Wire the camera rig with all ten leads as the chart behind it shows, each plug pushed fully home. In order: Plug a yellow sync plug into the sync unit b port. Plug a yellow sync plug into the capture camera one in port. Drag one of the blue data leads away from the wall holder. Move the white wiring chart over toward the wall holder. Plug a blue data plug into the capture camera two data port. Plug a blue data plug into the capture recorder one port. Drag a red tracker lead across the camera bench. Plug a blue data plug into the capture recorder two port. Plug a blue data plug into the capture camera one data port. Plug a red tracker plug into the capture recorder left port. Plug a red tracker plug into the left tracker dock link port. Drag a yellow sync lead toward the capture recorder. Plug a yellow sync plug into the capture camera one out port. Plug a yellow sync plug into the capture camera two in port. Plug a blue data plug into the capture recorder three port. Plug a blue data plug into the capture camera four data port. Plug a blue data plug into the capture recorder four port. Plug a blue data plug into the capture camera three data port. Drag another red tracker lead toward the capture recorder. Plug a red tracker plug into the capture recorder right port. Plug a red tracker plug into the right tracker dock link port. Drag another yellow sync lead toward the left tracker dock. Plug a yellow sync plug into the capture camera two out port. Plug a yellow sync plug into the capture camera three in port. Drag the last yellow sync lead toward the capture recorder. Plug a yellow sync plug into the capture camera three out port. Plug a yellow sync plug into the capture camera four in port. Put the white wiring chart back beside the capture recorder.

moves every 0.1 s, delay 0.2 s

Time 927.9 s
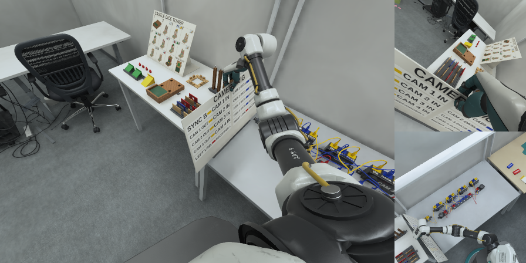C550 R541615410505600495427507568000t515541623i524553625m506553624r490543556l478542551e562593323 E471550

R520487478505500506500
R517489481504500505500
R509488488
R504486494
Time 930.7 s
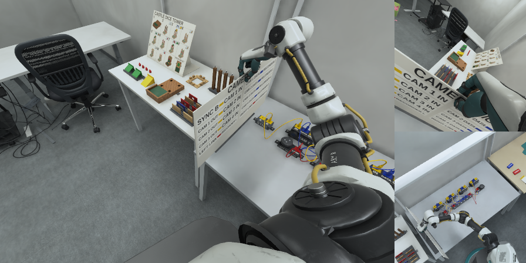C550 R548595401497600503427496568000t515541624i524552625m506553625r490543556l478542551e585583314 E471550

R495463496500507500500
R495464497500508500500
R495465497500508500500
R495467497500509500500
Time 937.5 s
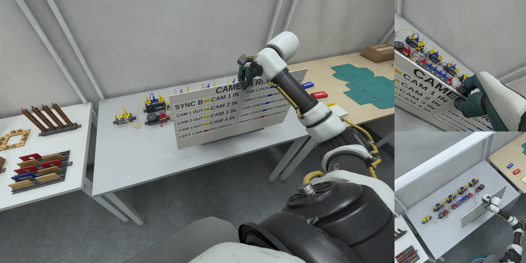C550 R547605397499600503472497596000t515541624i524552625m507552624r490543556l478542551e590589306 E471550

R499508498
R499506498
R499506498
R499504499
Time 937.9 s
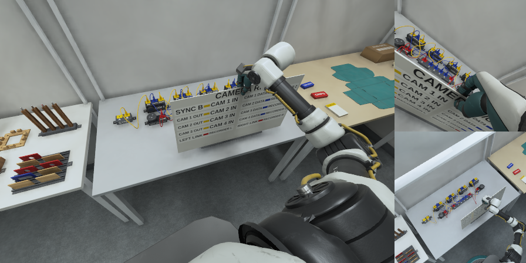C550 R547610397499600503472497596000t515541624i524552625m507552624r490543556l478542551e590591304 E471550

R499502499
R499500501500501500500
R498499504499501499500
R496499509497500499500
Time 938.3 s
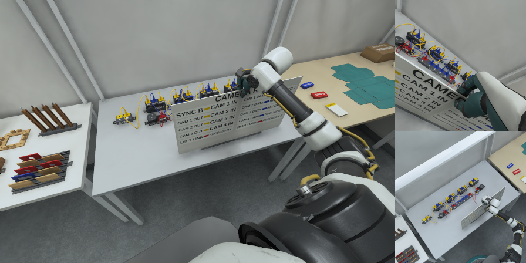C550 R547613397499600503473497596000t515541624i524552625m507553624r490543556l478542551e589593304 E471550

R494498513496500499500
R493499517495500499500
R492500519495500498500
R492501520495499498500
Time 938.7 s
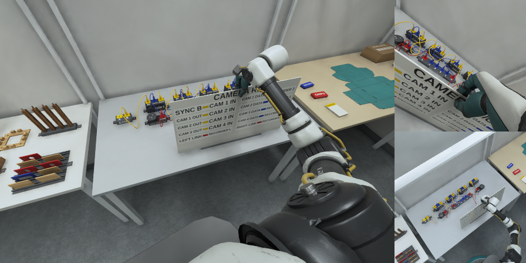C550 R546614401500600499473501596000t515541624i524552625m507552624r490543556l478542551e580597308 E471550

R492502519495500498500
R493503517495500498500
R494503514496500498500
R495502510496500499500
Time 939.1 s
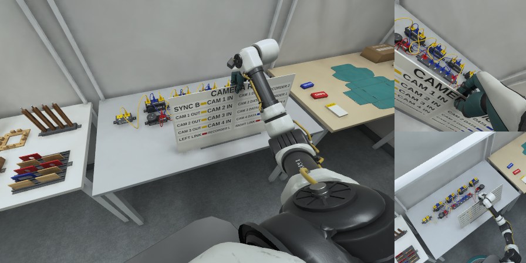C550 R544616409502600492473509596000t515541624i524552625m507552624r490543556l478542551e564599317 E471550

R496502507497500499500
R498501504
R498500502
R499500500500500500500
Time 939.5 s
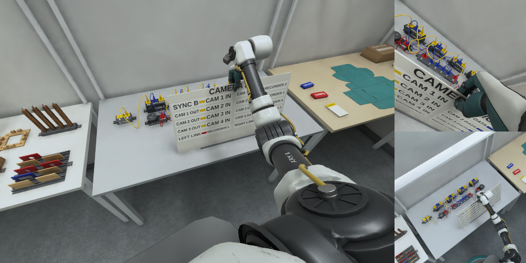C550 R542617414504599487473514595000t515541624i524552625m507552624r490543556l478542551e553596324 E471550

hold
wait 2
R499500499
R499501501
R498501503
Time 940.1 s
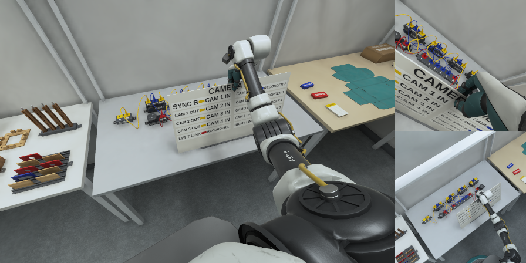C550 R542617415504599487473514595000t515541624i524552625m507552624r490543556l478542551e552595325 E471550

R498502504
R498501504
R499501502
R499500500
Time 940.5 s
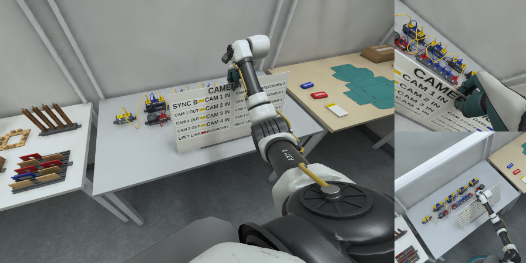C550 R542618417504599486473514595000t515541624i524552625m507553624r490543556l478542551e550594326 E471550

hold
hold
hold
R500501497t502519492i497489495m499491495
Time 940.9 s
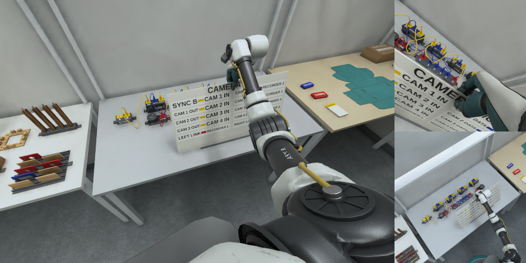C550 R541618418504599487473514595000t515541624i524552625m507553624r490543556l478542551e550593326 E471550

Rt499500500i500499500m500499500
Rt500498500i500502500m500502500
Rt500496500i500504500m500503500
Rt500490500i500510499m500510499r500499502l500499501
Rt500477500i501523499m500524499r500496503l500500503
R500497498t500469500i500532499m499532500r500498506l500499504
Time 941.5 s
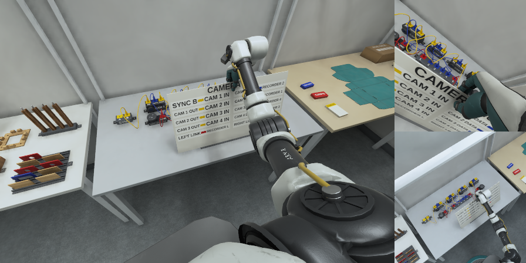C550 R541619417504599486473514595008t515536624i524558625m507558625r490543556l478542551e550594326 E471550

Rt500471500i500529500m499528501r500499504
Rr500500503l501498504
Rr500500502
R499494499r500500502l501499503
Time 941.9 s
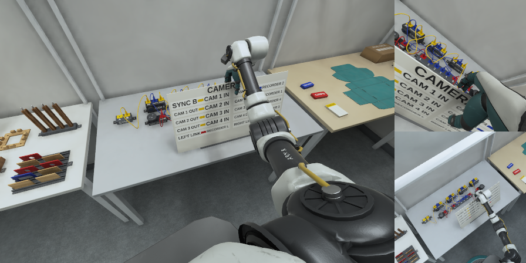C550 R541619417504599486473514595076t515502624i524593625m506593625r490540562l478540556e550594326 E471550

R499489501r500500502
R498482503r500500502l500500502
R497477505r500500502l500500501
R496470507
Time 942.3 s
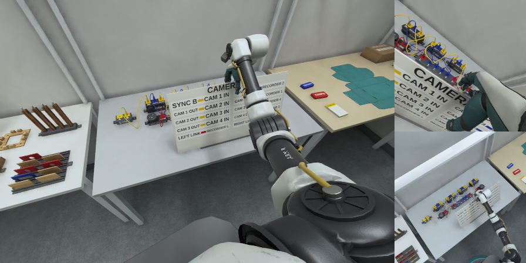C550 R541616418504599486473514595080t515499624i524594625m506594625r490540564l479539559e549592327 E471550

R496466508
R496464508
R497466506
R500471497
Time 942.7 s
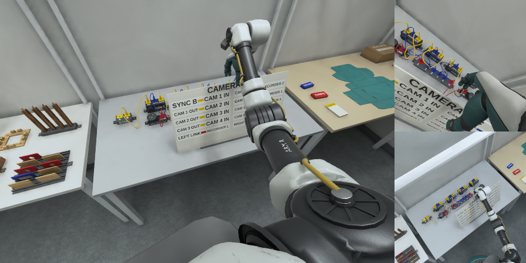C550 R540605422504599486473514595080t515499624i524594625m506594625r490540566l478539560e544584332 E471550

R504476486
R509478473
R512477462
R514475454
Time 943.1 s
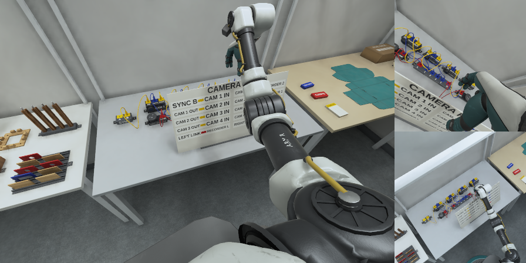C550 R542595418504599487473514595080t515499624i524594625m506594625r490540566l478539560e547582332 E471550

R515474449
R516477446
R515482447
R513489453
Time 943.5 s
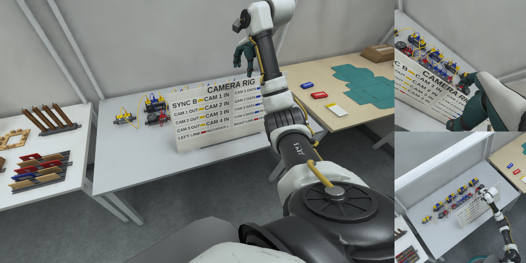C550 R547586400504599488473513595080t515499624i524594625m506594625r490540566l478539560e565588325 E471550

R510494462
R507498473
R503498482
R499498491
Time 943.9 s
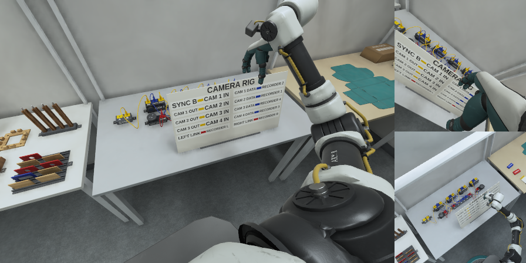C550 R551584386505599487473514595080t515499624i524594625m506594625r490540566l478539560e591578312 E471550

hold
hold
hold
hold
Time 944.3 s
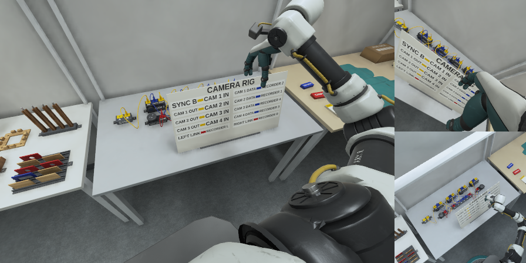C550 R551584383504599487473514595080t515499624i524594625m506594625r490540566l478539560e597571309 E471550

hold
hold
R499499501
hold
hold
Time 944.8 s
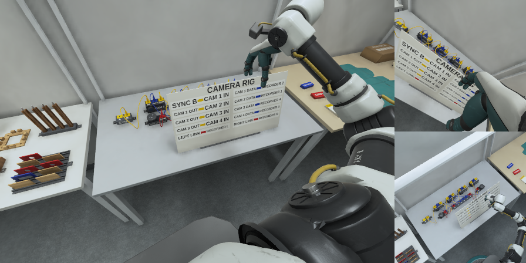C550 R551584384504599487473514595080t515499624i524594625m506594625r490540566l478539560e597571309 E471550

hold
hold
hold
hold
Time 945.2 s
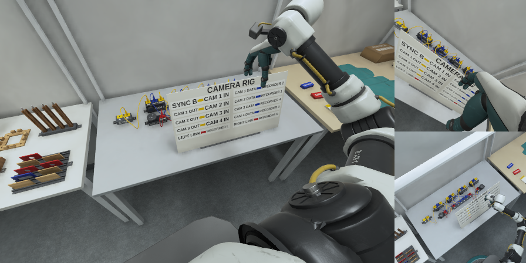C550 R552584384504599487473514595080t515499624i524594625m506594625r490540566l478539560e596572309 E471550

R498498499
hold
hold
hold
